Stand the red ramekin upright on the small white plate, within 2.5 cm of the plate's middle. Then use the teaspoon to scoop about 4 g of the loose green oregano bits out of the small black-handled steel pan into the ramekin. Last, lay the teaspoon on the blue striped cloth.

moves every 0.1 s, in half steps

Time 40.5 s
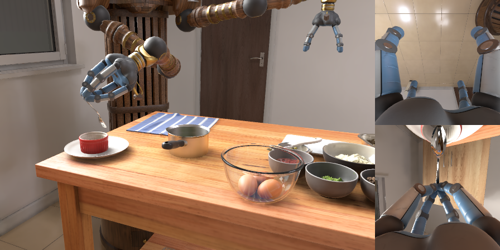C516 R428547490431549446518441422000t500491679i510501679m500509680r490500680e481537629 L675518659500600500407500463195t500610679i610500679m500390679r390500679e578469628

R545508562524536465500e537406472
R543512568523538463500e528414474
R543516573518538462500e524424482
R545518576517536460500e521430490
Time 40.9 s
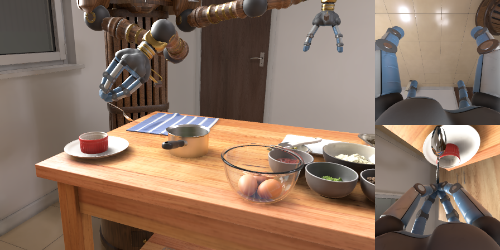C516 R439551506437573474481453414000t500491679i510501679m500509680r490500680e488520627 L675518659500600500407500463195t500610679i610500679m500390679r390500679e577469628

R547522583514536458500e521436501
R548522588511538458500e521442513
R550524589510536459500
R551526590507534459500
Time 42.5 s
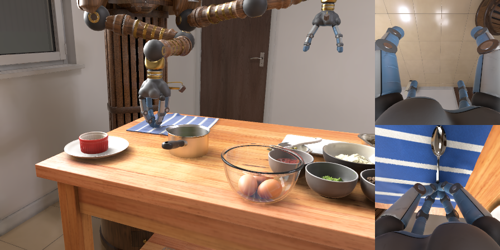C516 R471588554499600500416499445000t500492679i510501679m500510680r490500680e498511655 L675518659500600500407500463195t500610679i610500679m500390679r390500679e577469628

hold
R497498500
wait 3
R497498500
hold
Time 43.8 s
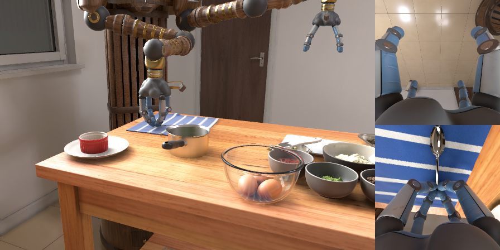C516 R471587554499600500416499445024t500477678i520500677m500520678r481500676e498511655 L675518659500600500407500463195t500610679i610500679m500390679r390500679e577469628

R496470501t500471501i534500502m500533502r465500503
R497446503t500482500i522500501m500521500r478500502e506470491
R499420501i511500500r489500500e510450493
R497400500
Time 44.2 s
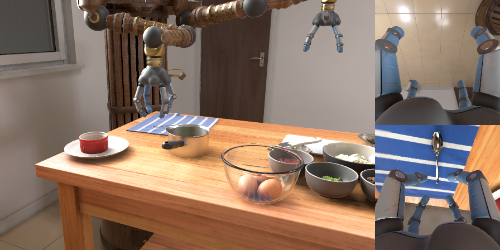C516 R471576554500600499416499445076t500452679i548500679m500548679r452500679e499504655 L675518659500600500407500463195t500610679i610500679m500390679r390500679e577469628

R497394500m500502500
R496402501
R496440501
R497480500
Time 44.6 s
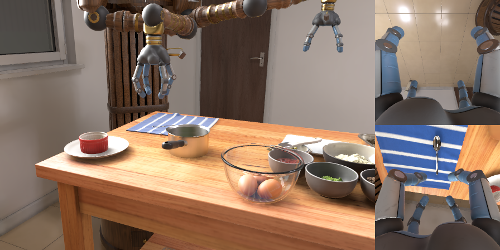C516 R471557554500600499416499445079t500451679i549500679m500549679r450500679e501495654 L675518659500600500407500463195t500610679i610500679m500390679r390500679e577469628

hold
R499500501
hold
hold
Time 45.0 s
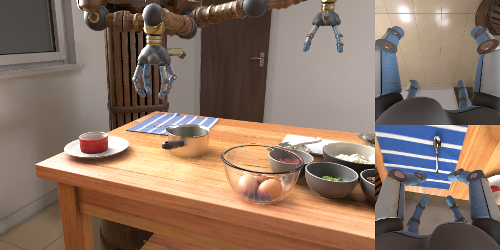C516 R471557554499600500416499445079t500451679i549500679m500549679r450500679e501495654 L675518659500600500407500463195t500610679i610500679m500390679r390500679e577469628

hold
R497500503
hold
hold
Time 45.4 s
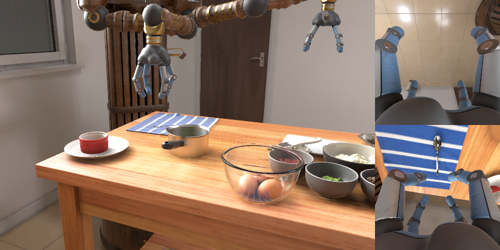C516 R471557554499600500416499445079t500451679i549500679m500549679r450500679e501495654 L675518659500600500407500463195t500610679i610500679m500390679r390500679e577469628

hold
hold
hold
hold
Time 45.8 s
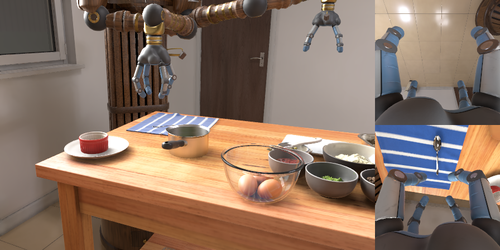C516 R471557554499600500416499445079t500451679i549500679m500549679r450500679e501495654 L675518659500600500407500463195t500610679i610500679m500390679r390500679e577469628

done
